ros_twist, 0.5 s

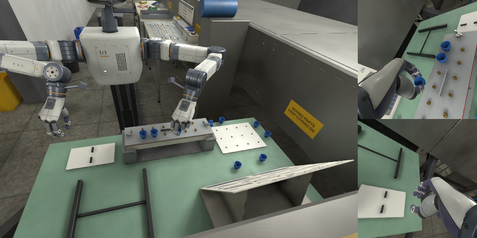R 486 -208 166, -1 1 -100, 92 -38 -1, 26, tips 15 27 125, 24 67 125, 6 68 125, -10 40 66, -21 39 60. L 567 249 166, 1 0 -100, -77 64 0, 19, tips 16 -30 124, 23 -64 125, 6 -63 125, -10 -42 56, -22 -42 51. Base. Camera 1085 97 690, -73 21 -65, 24 97 5

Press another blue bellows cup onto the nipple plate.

right_twist: {linear: {x: 0.000, y: 0.000, z: 0.000}, angular: {x: 0.00, y: 0.00, z: 0.00}}
right_gripper: {position: 0.026}
right_thumb: {thumb_x: 0.000, thumb_y: 0.000, thumb_z: 0.000}
right_index: {index_x: 0.000, index_y: 0.000, index_z: 0.000}
right_middle: {middle_x: 0.000, middle_y: 0.000, middle_z: 0.000}
right_ring: {ring_x: 0.000, ring_y: 0.000, ring_z: 0.000}
right_little: {little_x: 0.000, little_y: 0.000, little_z: 0.000}
left_twist: {linear: {x: -0.057, y: -0.082, z: -0.010}, angular: {x: 0.00, y: 0.00, z: 0.00}}
left_gripper: {position: 0.004}
left_thumb: {thumb_x: 0.000, thumb_y: 0.000, thumb_z: 0.000}
left_index: {index_x: 0.000, index_y: 0.000, index_z: 0.000}
left_middle: {middle_x: 0.000, middle_y: 0.000, middle_z: 0.000}
left_ring: {ring_x: 0.000, ring_y: 0.000, ring_z: 0.000}
left_little: {little_x: 0.000, little_y: 0.000, little_z: 0.000}
cmd_vel: {linear: {x: 0.000, y: 0.000}, angular: {z: 0.000}}
